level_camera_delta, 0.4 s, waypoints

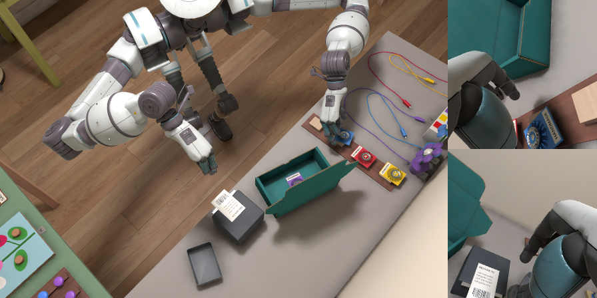R -120 1085 478, 11 98 -14, 60 -18 -78, 22, tips 21 29 153, 22 87 155, 9 54 94. L 347 1305 708, 45 87 -22, 43 0 90, 66, tips 22 1 153, 21 -116 155, 8 -54 92. Base. Camera 2274, -5 90 44, 100 6 0

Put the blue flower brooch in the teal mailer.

R500500500500501500501t499499500i499501500m500501500 L518539492500500500490t500492500i500506500m500500500 B500500500
